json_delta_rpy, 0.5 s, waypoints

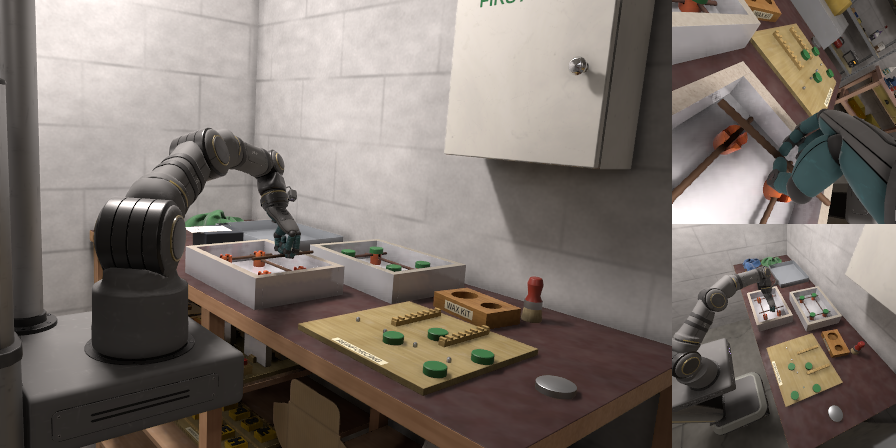R 484 270 902, -6 11 -99, -1 -99 -11, 0, tips 14 30 90, 16 46 91, 6 37 54. Camera -231 -779 1199, 63 76 -17, 78 -63 6

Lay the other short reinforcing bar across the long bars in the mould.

{"arm": {"position": {"x": -0.1, "y": 2.3, "z": -8.3}, "rotation": {"roll": 0.7, "pitch": 0.0, "yaw": 0.0}, "grip": 0.01, "thumb": {"thumb_x": 1.2, "thumb_y": 3.8, "thumb_z": -1.2}, "index": {"index_x": 0.0, "index_y": -5.0, "index_z": -3.0}, "middle": {"middle_x": 0.0, "middle_y": 0.0, "middle_z": -0.1}}}
